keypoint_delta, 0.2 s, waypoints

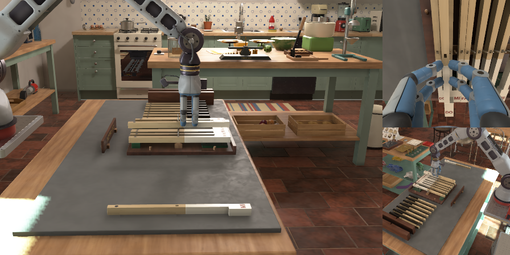R -4 360 1177, -1 100 0, -4 0 100, 7, tips 18 -12 146, 18 11 146, -18 11 146, -18 -12 146. Base. Camera 1286, 0 31 95, 100 -1 0

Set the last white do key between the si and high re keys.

R497502555502500509503500494t500515493i500478489m500479489r500522490 B500500500
